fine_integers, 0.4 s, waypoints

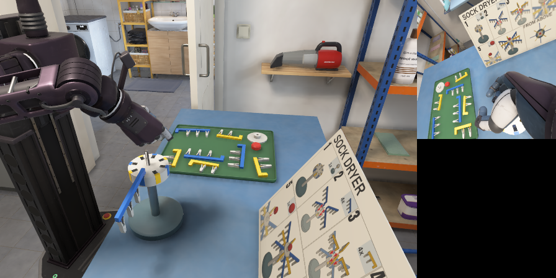R 546 -193 268, -16 85 -50, 79 -19 -58, 12, tips 14 22 90, 14 57 91, 6 37 62, -8 34 55, -18 33 50. Base. Camera 827 -669 556, -28 81 -52, 95 33 -1
54645,-19326,26811,-18421,-10447,-3906,1191,1439,2207,9049,1432,5658,9123,555,3657,6199,-817,3390,5546,-1793,3310,4987,0,0,0

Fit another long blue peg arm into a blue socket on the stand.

55190,-11506,25604,-15493,-19408,-2553,1201,1448,2136,9048,1421,5647,9124,556,3660,6212,-818,3390,5549,-1749,3287,4951,1,1,1
